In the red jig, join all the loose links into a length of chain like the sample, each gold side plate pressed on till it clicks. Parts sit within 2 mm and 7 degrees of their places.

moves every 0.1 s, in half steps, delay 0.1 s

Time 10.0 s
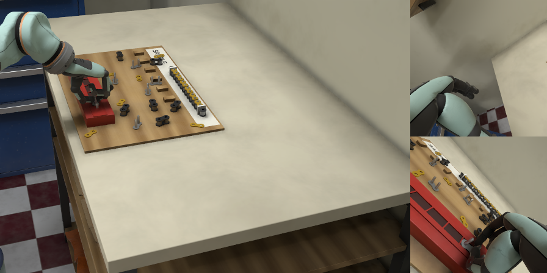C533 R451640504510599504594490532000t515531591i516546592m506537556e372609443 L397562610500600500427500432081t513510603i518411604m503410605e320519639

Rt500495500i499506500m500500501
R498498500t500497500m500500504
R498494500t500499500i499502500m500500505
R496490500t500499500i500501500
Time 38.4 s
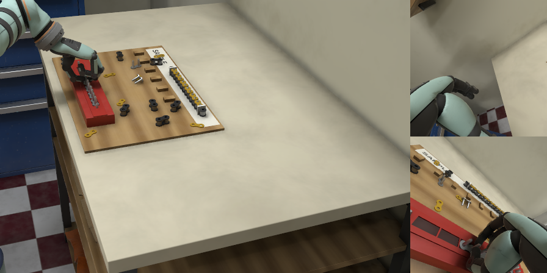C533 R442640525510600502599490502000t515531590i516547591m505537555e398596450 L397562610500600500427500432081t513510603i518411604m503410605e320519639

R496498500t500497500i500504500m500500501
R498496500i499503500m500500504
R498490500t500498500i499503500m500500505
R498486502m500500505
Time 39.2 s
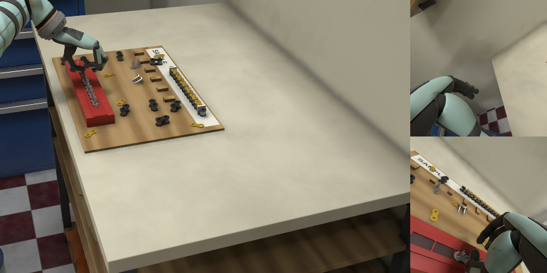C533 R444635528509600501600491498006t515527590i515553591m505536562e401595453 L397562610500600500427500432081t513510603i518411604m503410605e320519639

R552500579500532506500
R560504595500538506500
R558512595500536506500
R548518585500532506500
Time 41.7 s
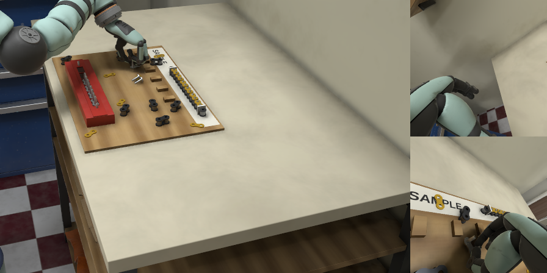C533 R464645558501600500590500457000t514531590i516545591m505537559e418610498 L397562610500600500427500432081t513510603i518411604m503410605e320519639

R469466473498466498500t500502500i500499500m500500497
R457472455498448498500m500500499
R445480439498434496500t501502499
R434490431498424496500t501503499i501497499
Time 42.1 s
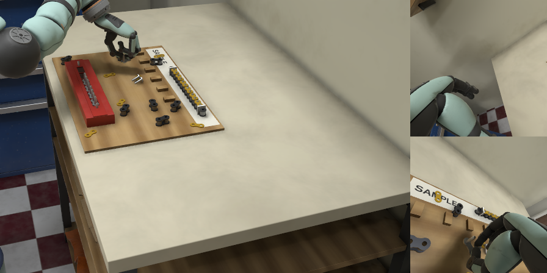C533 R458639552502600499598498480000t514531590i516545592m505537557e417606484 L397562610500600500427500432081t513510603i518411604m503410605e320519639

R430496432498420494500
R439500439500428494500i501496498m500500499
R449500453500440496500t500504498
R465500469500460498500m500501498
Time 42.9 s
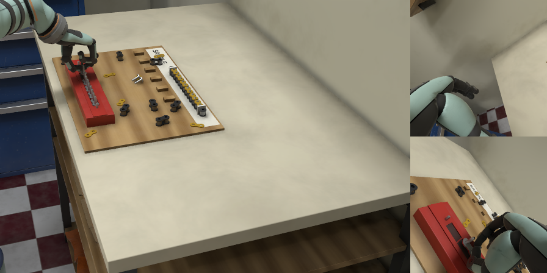C533 R439637533508600502584492554000t514532590i516545592m505538555e401581448 L397562610500600500427500432081t513510603i518411604m503410605e320519639

hold
Rt501503499i500497499
Rt501502499i500498499m500499501
hold
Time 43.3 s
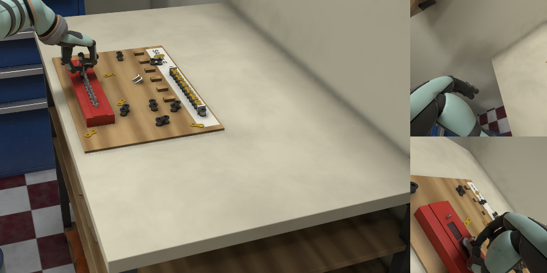C533 R439638533508600502584492554000t515532590i516545592m505538555e401581448 L397562610500600500427500432081t513510603i518411604m503410605e320519639

R498502500496494496500m500499502
R496504500492490492500
R496506500
R498506500
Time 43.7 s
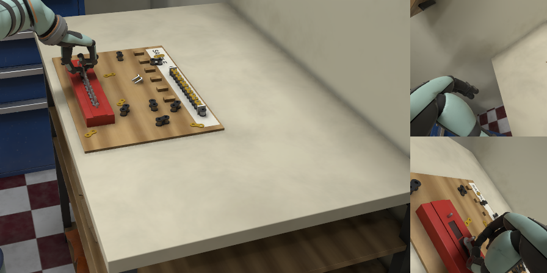C533 R439638533511599500581492558000t515532590i516545592m506536556e401581448 L397562610500600500427500432081t513510603i518411604m503410605e320519639

R498506500
hold
R498504502
R496506502
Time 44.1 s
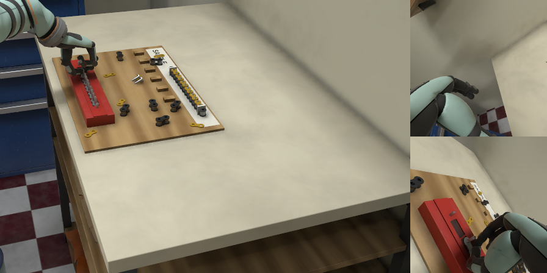C533 R439639533511599499581491558000t515532590i516545592m505536557e401582448 L397562610500600500427500432081t513510603i518411604m503410605e320519639

hold
hold
hold
R498500500500482500500
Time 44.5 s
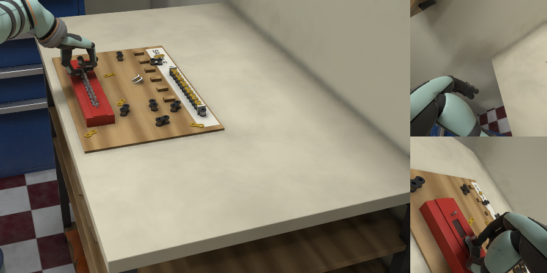C533 R439640533511599499581491558000t515532590i516545592m505536557e401583449 L397562610500600500427500432081t513510603i518411604m503410605e320519639

R498500498500466498500
R498502498500474498500
R498504500
hold
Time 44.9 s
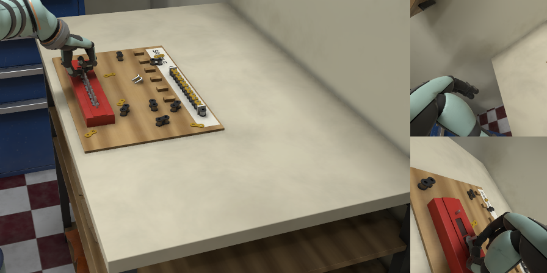C533 R439640533512599501570491571000t515532590i516545592m505536557e401577447 L397562610500600500427500432081t513510603i518411604m503410605e320519639

hold
R498502498500486502500
R498500498500474500500
R498500500500482500500
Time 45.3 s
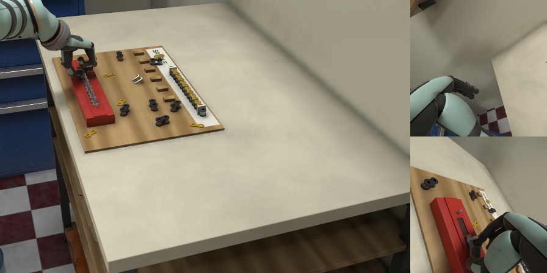C533 R439640533511599502567491574000t515532590i516545592m505536557e401575447 L397562610500600500427500432081t513510603i518411604m503410605e320519639

R496504500
hold
hold
R498496500
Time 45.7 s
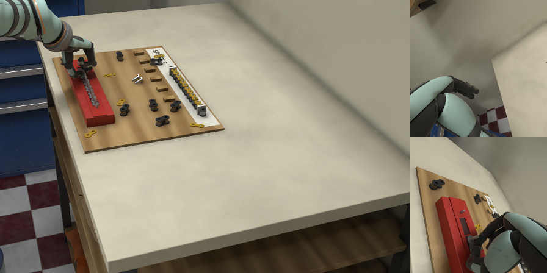C533 R439640533511599503560491579000t515532590i516545592m505536557e401572447 L397562610500600500427500432081t513510603i518411604m503410605e320519639

R498492500t500502499i501496498
R498490500i500497498
R498490500
hold
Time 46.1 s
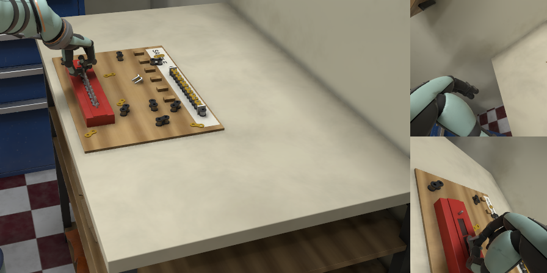C533 R439639533511599503561491579000t515532590i516545592m505537557e401571447 L397562610500600500427500432081t513510603i518411604m503410605e320519639

R498500500
R498502500
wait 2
R498502502488488494500
R496502504478478489500
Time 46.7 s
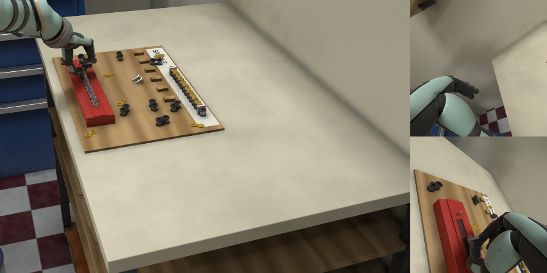C533 R439638533511599502561491579000t515532590i516545592m506537557e401570447 L397562610500600500427500432081t513510603i518411604m503410605e320519639

R496502504480480490500
R496504502488486494500
R498504500494494496500
R498504500
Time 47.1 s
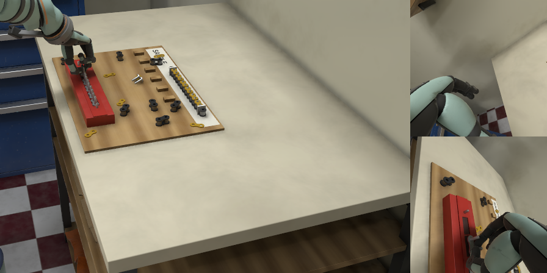C533 R439639533518598491549499587000t515532590i516545592m506537557e406565452 L397562610500600500427500432081t513510603i518411604m503410605e320519639

R496506500
hold
R498504502
R498506502
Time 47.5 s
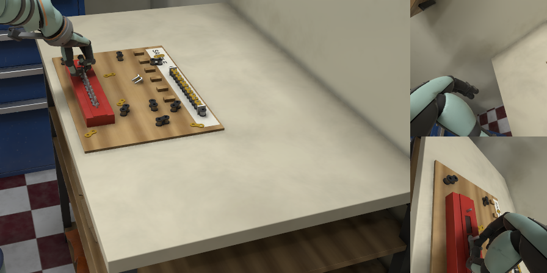C533 R439640533519598490548500588000t515532590i516545592m506537557e406566452 L397562610500600500427500432081t513510603i518411604m503410605e320519639

hold
hold
hold
R496502500t499501500i500498499
Rt500500499i500499500
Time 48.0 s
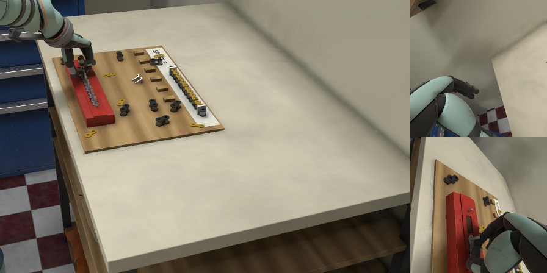C533 R439640534519598490548499588000t515532590i516545592m506537557e406567452 L397562610500600500427500432081t513510603i518411604m503410605e320519639

R498502500t500499500i500501500
Rt501498500i500502500
Rt500497501i499503500
Rt500496500i499504500
R498498500i500504500
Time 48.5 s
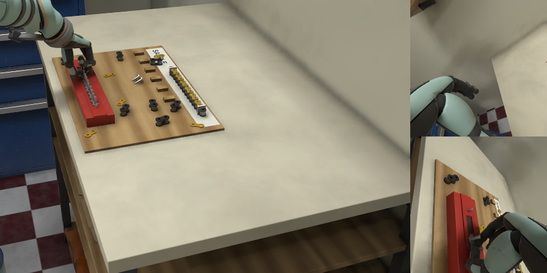C533 R439640534519598490548500588000t515530590i516547592m506537557e406567452 L397562610500600500427500432081t513510603i518411604m503410605e320519639

R496496500t500498500i500505500m500500502
R496496500m500499503e492518492
Rm500500504e480556478
Re472584479
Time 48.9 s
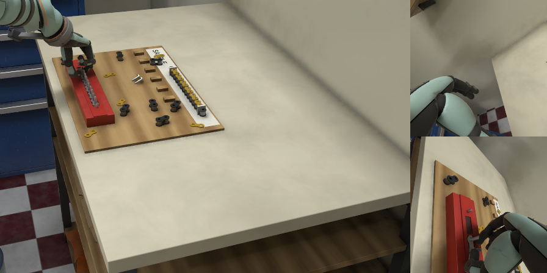C533 R439640534518598490548500588005t515527590i515552592m506536558e405569451 L397562610500600500427500432081t513510603i518411604m503410605e320519639

Rm500501502e468594485
Rm500500502e468592495
Re466594503
Rt499498500i499502499e464592511
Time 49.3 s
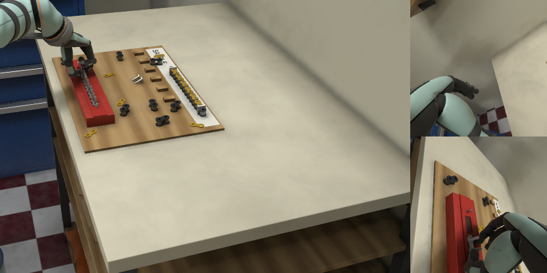C533 R439640534518598491548499588006t515527590i515553592m505537561e398588448 L397562610500600500427500432081t513510603i518411604m503410605e320519639

R498496500t499492501i499507499e478556510
R498488500t499491500i499508499e498512504
R504480502500492500500t499493500i499506500e512484500
R514474504500482504500e520470500
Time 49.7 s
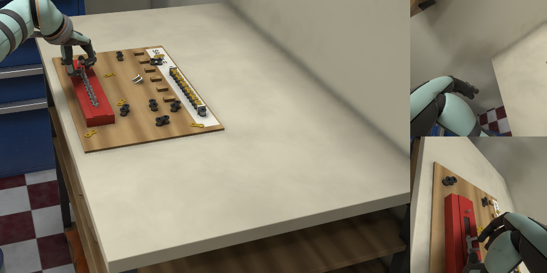C533 R439638534518598491548499588014t514521591i514558591m505536562e394600449 L397562610500600500427500432081t513510603i518411604m503410605e320519639

R530482507502466508500
R548494511502450510500
R566504514502434512500e557488547
R578508518500422516500e570512576
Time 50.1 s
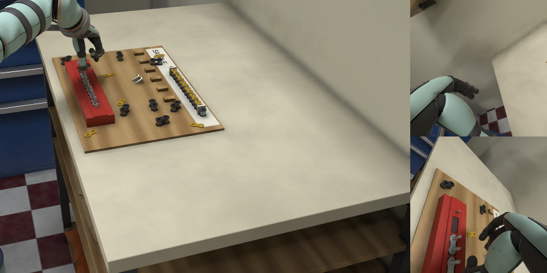C533 R446635535515599495524501597018t514518590i514561591m505536562e400594451 L397562610500600500427500432081t513510603i518411604m503410605e320519639

R577516522500422516500
R568524520500428514500
R550528517498442510500
R534528511496460504500
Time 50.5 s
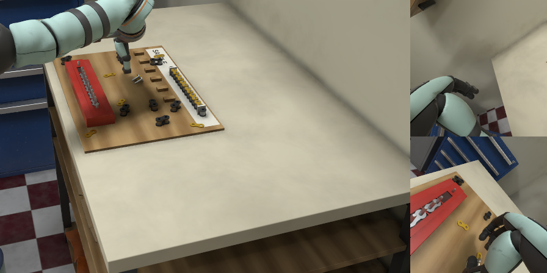C533 R463639540503600501468500595018t514518590i514561591m505536562e416597472 L398562610500600500427500432081t513510603i518411604m503410605e320519639

R516522506496480500500
R504512502498494500500
R498506500
hold
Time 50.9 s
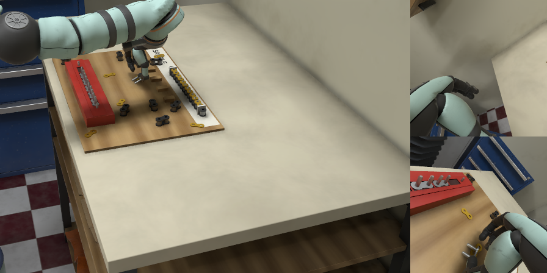C533 R468643541500600500450500586018t514518590i514561591m505536562e421598484 L397562610500600500427500432081t513510603i518411604m503410605e320519639

R498502500
hold
hold
R496508498
R496516498t500502500i500498500
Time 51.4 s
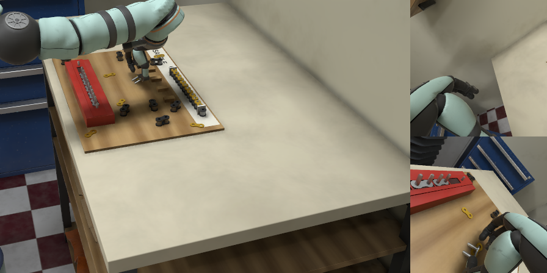C533 R468644541500600500450500587018t514518590i514561591m505536562e421598484 L397562610500600500427500432081t513510603i518411604m503410605e320519639

R496518500500502500500t501505500i501495500
R496514500
R498508500i501495500
Rt500502500i500495500
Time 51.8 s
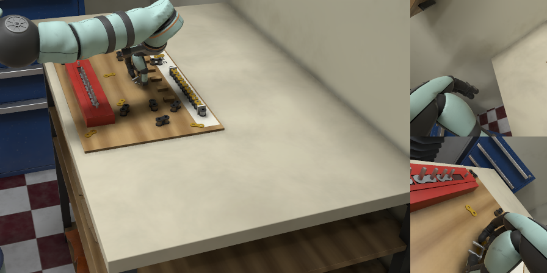C533 R467647541500600500451500587013t514521590i514557591m505536562e420600484 L397562610500600500427500432081t513510603i518411604m503410605e320519639

Ri500495500
Rt500502500i500495500
Rt500499499i500499499
Rt500502498i500498498m500500498
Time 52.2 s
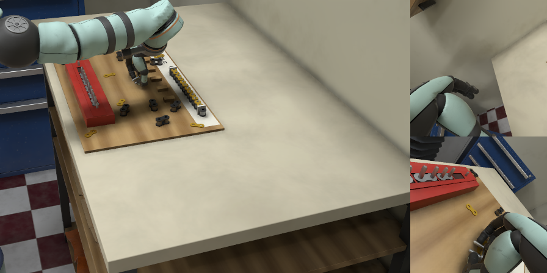C533 R467647541500600500451500587009t514523591i515553592m506536562e420600484 L397562610500600500427500432081t513510603i518411604m503410605e320519639

Rm500500497
R496494500t501504499i501496499
R496486500498504504500t500503500m500500497
R496480496492516514500m500500497
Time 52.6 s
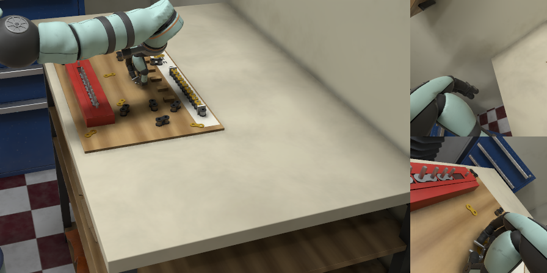C533 R467647541500600500451500587008t514524590i515552591m506536560e420600484 L397562610500600500427500432081t513510603i518411604m503410605e320519639

R494478492489528526500t500503499
R490486488485542540500m500500497
R488496484485554554500
R486502480489560562500
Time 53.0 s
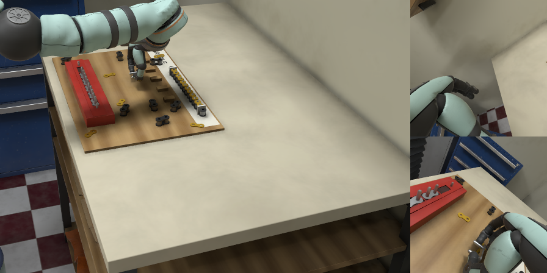C533 R466643539479598494470500595008t515524591i515552591m506536557e422596484 L397562610500600500427500432081t513510603i518411604m503410605e320519639

R486504478496562566500e492516498
R486504478503556560500m500501499e482536494
R486506480507548552500e474544491
R488506484507536538500e478536489
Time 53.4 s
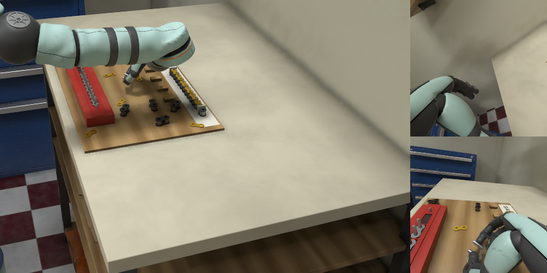C533 R462642535437577510515499599008t515524591i515552591m506536555e421600484 L397562610500600500427500432081t513510603i518411604m503410605e320519639

R492504490507524524500e482526490
R494504496e490518498
R496506498502502502500e496510506
R496506500e498504506
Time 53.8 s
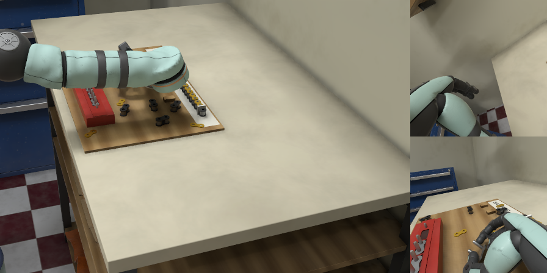C533 R460643534426562527534500594008t515524591i515552591m506537554e417606482 L397562610500600500427500432081t513510603i518411604m503410605e320519639

R496502502500500500500e500502504
R498500500
hold
hold
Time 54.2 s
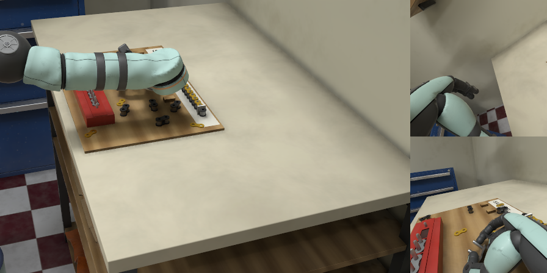C533 R460643533426562527534500594008t515524591i515552591m506537554e416607483 L397562610500600500427500432081t513510603i518411604m503410605e320519639

R500500500494500500500
R502502500490500502500
R500502500492500504500
R500502500494500502500
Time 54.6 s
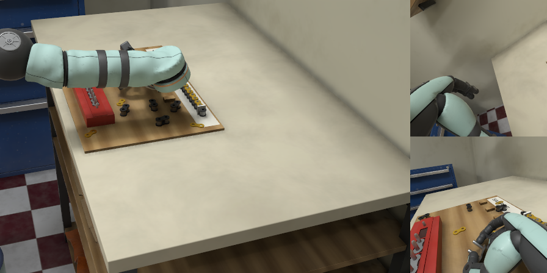C533 R460644533425562524534505594008t515524591i515552591m506537554e417606483 L397562610500600500427500432081t513510603i518411604m503410605e320519639

R500504500
R498506500
R496504500500500500500
R498502500
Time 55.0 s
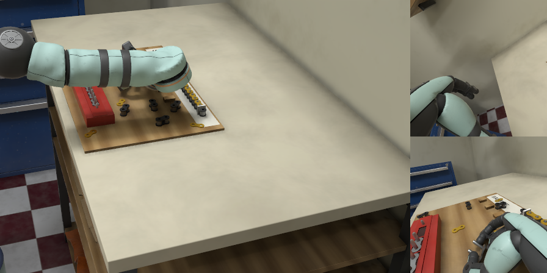C533 R461645533425562523534507594008t515524591i515552591m506537554e418606484 L397562610500600500427500432081t513510603i518411604m503410605e320519639

hold
R500500498
R502498498e502502510
R502498498e502504512
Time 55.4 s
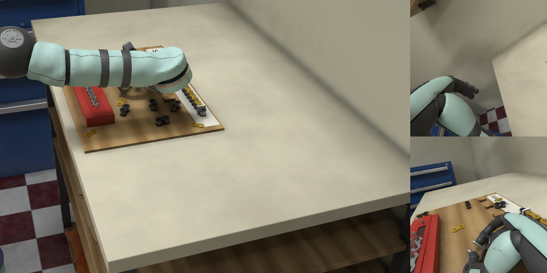C533 R461645533425561523534507594008t515524591i515552591m506537554e418606485 L397562610500600500427500432081t513510603i518411604m503410605e320519639

R502500498
R502500498
hold
hold
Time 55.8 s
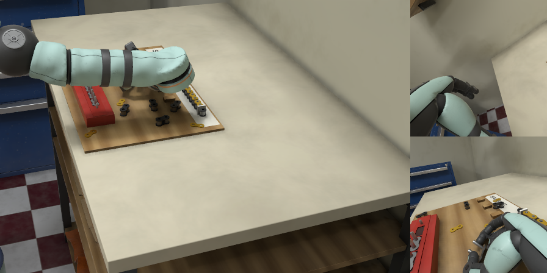C533 R462644533425561523534507594008t515524591i515552591m506537554e418606487 L397562610500600500427500432081t513510603i518411604m503410605e320519639

hold
R498502500t500502499i500498499
Rt500501500i500499500
Rt500499500i500501500
Rt500498500i500502500
Rt500497500i500503500
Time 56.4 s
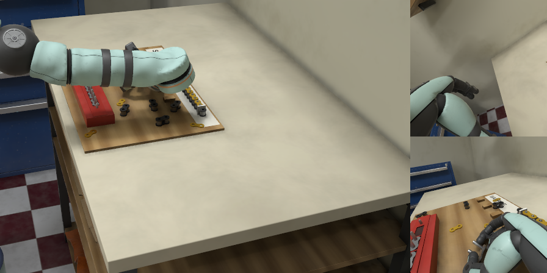C533 R462645533425561523534507594009t515524591i515552592m506537554e419606487 L397562610500600500427500432081t513510603i518411604m503410605e320519639

Rt499496500i499505500m500500501
R496498500t499493501i499508500m500499504
R496494500t499496500m500500505
R498488500500502498500m500500505
